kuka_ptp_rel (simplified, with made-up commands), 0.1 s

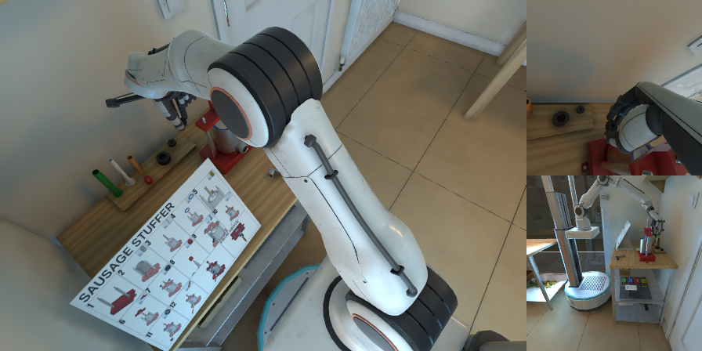R joints 6 41 81 -46 42 45, 782 -131 951, -9 -2 -100, 79 -61 -6, 22, tips 22 45 176, 34 88 178, 8 90 178, -14 60 80, -31 60 72. Torso joints 571. Base. Camera 162 152 1614, 36 -37 -86, -77 -63 -5

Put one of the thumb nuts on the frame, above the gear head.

PTP_REL {A1 1.44, A2 -2.18, A3 0.44, A4 6.00, A5 -0.04, A6 -10.18}
GRIP(7.5)
